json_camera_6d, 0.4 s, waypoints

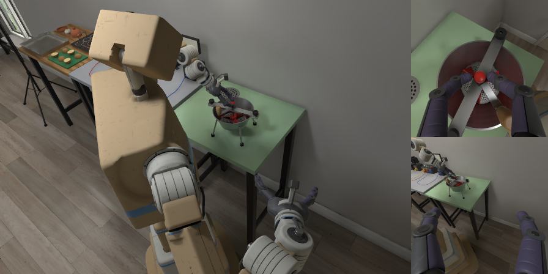R 211 126 780, 20 -36 91, 97 17 -15, 126, tips 0 -74 146, 0 74 147. L 120 -161 1376, 69 52 50, -4 71 -70, 24, tips 0 21 146, 0 -20 146. Base. Camera 1046, -10 -70 -70
{"right": {"position": [0.211, 0.126, 0.780], "rotation": [0.103, -0.916, -0.387, 0.974, 0.173, -0.148], "gripper": 0.126, "thumb": [0.000, -0.074, 0.146], "index": [0.000, 0.074, 0.147]}, "left": {"position": [0.120, -0.161, 1.376], "rotation": [0.719, -0.469, -0.513, -0.036, 0.712, -0.701], "gripper": 0.024, "thumb": [0.000, 0.021, 0.146], "index": [0.000, -0.020, 0.146]}, "base": [0.000, 0.000, 0.000]}

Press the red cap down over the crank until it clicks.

{"right": {"position": [0.211, 0.127, 0.780], "rotation": [0.102, -0.916, -0.387, 0.974, 0.172, -0.149], "gripper": 0.126, "thumb": [0.000, -0.074, 0.146], "index": [0.000, 0.074, 0.147]}, "left": {"position": [0.119, -0.170, 1.367], "rotation": [0.720, -0.468, -0.513, -0.037, 0.713, -0.700], "gripper": 0.024, "thumb": [0.000, 0.021, 0.146], "index": [0.000, -0.019, 0.146]}, "base": [0.000, 0.000, 0.000]}
